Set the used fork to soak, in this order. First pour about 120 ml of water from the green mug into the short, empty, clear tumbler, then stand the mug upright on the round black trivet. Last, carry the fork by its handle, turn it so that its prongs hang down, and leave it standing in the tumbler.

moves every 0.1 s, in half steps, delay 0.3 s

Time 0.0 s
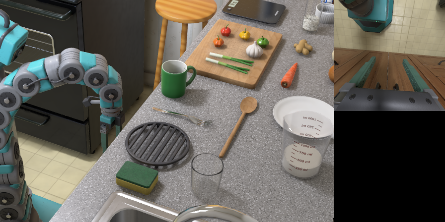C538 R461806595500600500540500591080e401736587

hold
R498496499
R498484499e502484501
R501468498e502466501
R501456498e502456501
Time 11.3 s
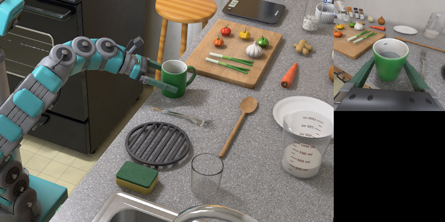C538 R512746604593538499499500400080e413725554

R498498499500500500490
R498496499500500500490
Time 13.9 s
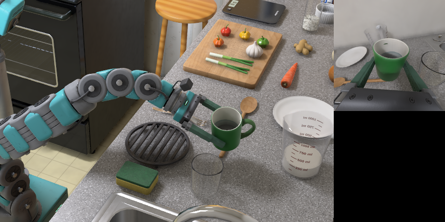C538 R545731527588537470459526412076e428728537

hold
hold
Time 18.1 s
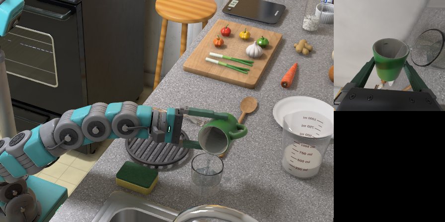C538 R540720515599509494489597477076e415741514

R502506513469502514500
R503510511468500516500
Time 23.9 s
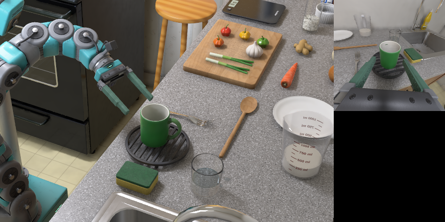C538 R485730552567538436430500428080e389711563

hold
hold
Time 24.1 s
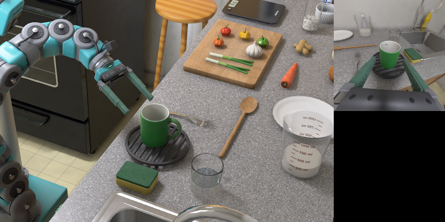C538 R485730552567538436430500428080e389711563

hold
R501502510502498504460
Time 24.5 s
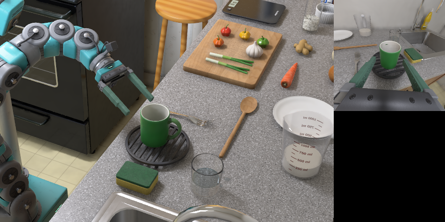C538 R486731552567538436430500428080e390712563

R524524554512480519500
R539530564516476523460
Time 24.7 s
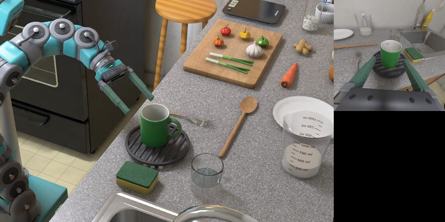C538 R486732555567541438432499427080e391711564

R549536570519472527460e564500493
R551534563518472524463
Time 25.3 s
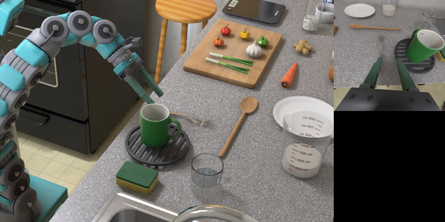C538 R498741574566565463452498412038e404710564

hold
hold
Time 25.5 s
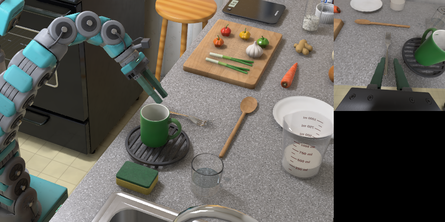C538 R502743577565570469458499409024e409711564

hold
hold
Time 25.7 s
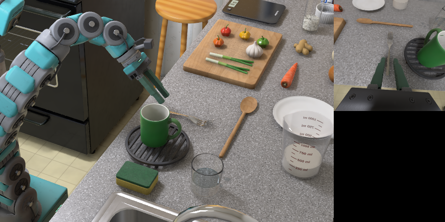C538 R503744578565571471459500409024e411711564

hold
R498498499
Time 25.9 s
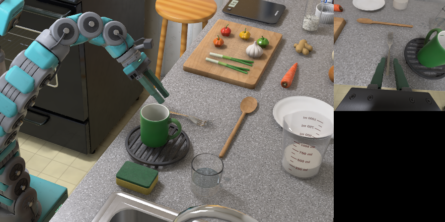C538 R503744578565570471459500409024e411711564

hold
R497498501
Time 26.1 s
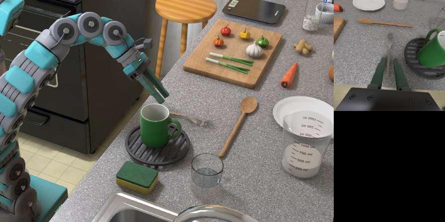C538 R503744578565570471459500409024e411711564

hold
R498498499
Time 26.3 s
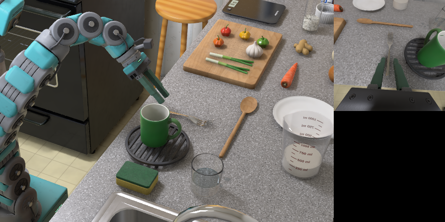C538 R503743578565570471459500409024e411711564

hold
R501502498502500501500
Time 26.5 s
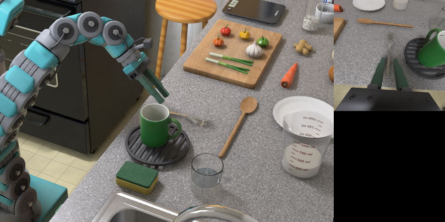C538 R503743578565570471459500409024e410711564

R505506496502500504500
R511514493503500506500
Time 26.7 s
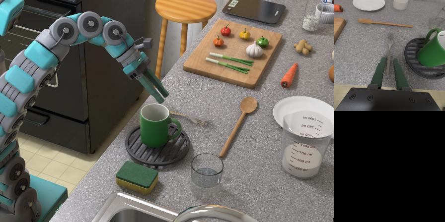C538 R503743578565570471459500409024e410711564

R514520492506500510500
R517524491505500512500
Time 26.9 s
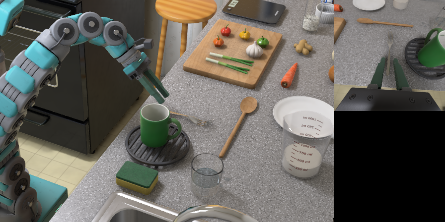C538 R503744578564571472459500409024e411711564

R518528490505500512500
R514528492
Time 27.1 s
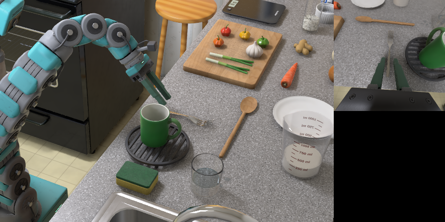C538 R505747577561575473459500409024e414712563

R509520493501500503500
R503512495
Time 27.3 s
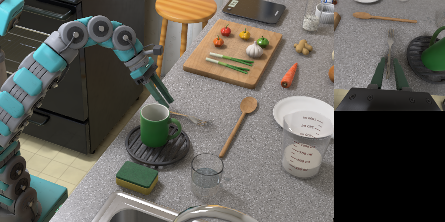C538 R507749577558577474460500409024e416712564

R499508497
R498504499
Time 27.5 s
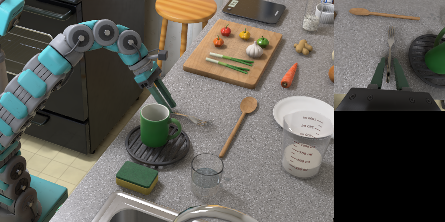C538 R509752576556579475460500409024e419714563

hold
hold
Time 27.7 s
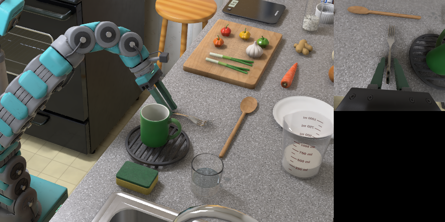C538 R509754576556579475459500409024e419714563

hold
R498498499500500500476
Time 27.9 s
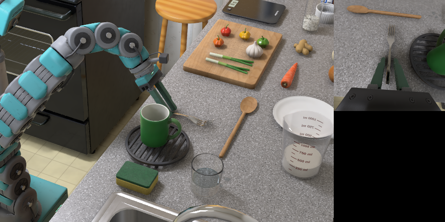C538 R509754576556579475459500409024e419714563

hold
hold
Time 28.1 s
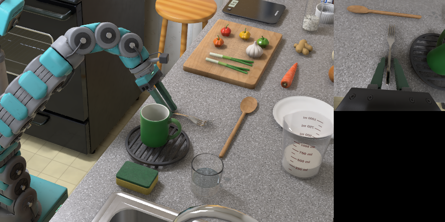C538 R509754576556579475459500409024e419714563

hold
hold
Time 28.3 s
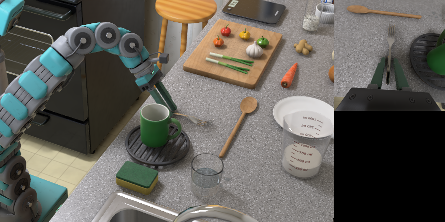C538 R509754576556579475459500409024e420714563

hold
hold
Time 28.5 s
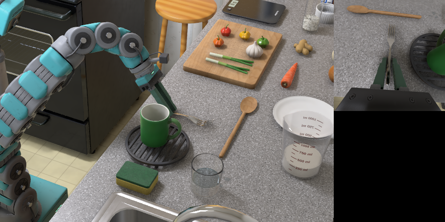C538 R509754576556579475459500409012e420714563

hold
R498494499501500498500
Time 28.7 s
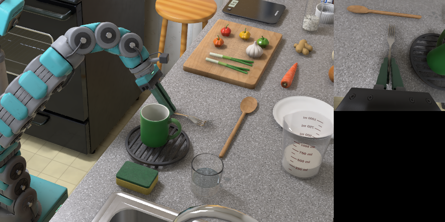C538 R509754576556579475459500409008e420714563

R499488497500500496500
R500478496500502493500
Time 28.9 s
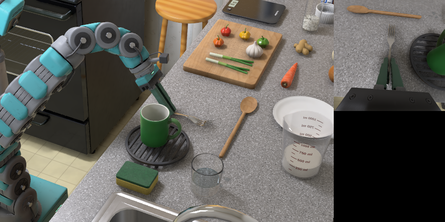C538 R509754576556579475459500409008e420714563

R500466496500504488500
R503456490505508484500
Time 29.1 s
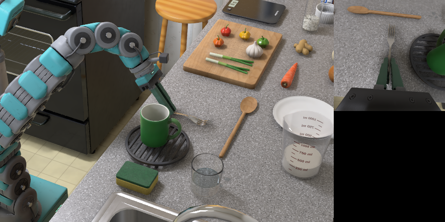C538 R509753575557578475459500409008e419714563

R506448482512514479500e486494487
R509448473523522476500
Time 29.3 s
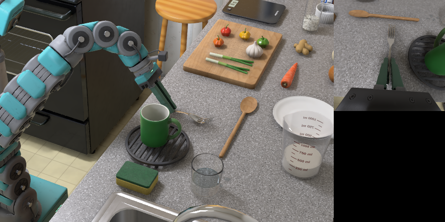C538 R509750575560576474458502409008e418713563

R510450467533530475500
R511450462538534474500
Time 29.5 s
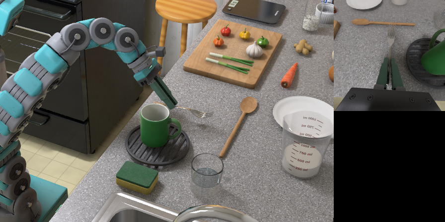C538 R510744573564573474454509412008e416712562

R512448460539536472500
R512448456542536471500
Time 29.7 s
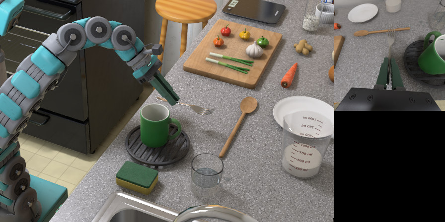C538 R511740571567570475448520417008e415712561

R513448454542536471500
R509448452541536473500
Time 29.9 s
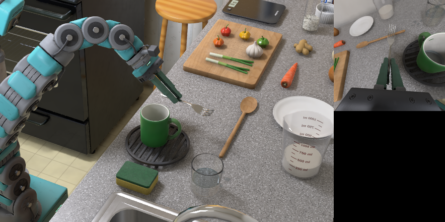C538 R512734567570568477440537429008e414711559

R508450454541536473500
R508450454542536471500
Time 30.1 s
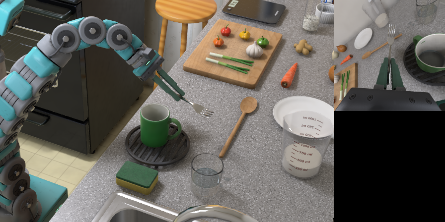C538 R515727561574563478436558449008e412710556

R509450449542536471500
R505452447542536471500
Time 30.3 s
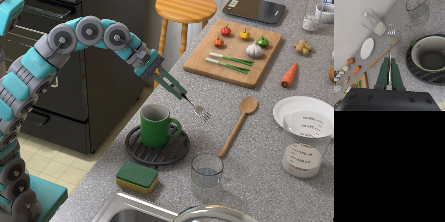C538 R516722556577560477436570469008e411709555

R504456446542536471500
R504456446541534473500e500500488
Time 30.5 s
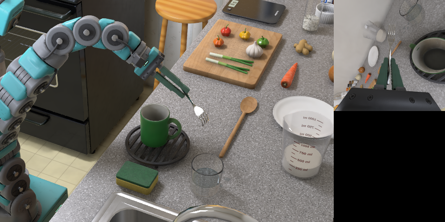C538 R517718552579556476440578484008e411709554

R504456446541534473500e505500491
R504458446542536471500
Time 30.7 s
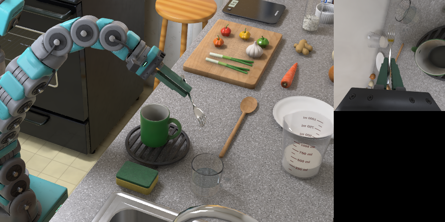C538 R518712545582551473450586511008e410708553

R502460445542536471500
R501466447542536471500
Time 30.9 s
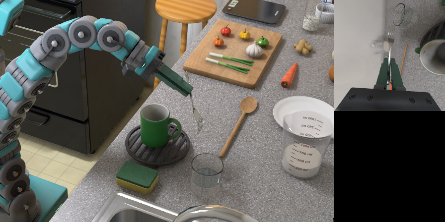C538 R518708539583548471460586531008e411708552

R501468447542536471500
R500470444542534471500
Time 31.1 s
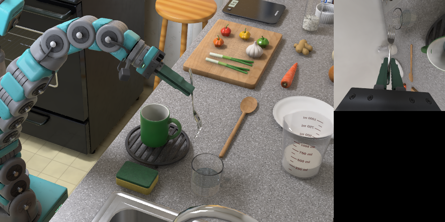C538 R519703533583545468475583550008e411708553

R500474444542534471500
R499478446544534472500
